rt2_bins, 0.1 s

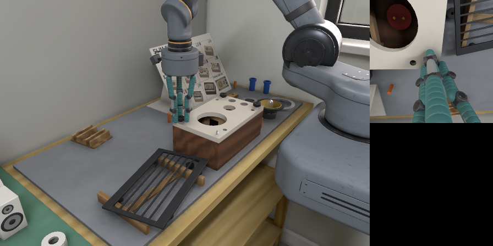R 514 -27 134, -1 0 -100, -70 71 1, 23. Base. Camera 20 584 524, 55 -70 -47, -79 -62 0

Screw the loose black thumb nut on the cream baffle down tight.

0 128 128 128 128 128 88 217 128 128 128
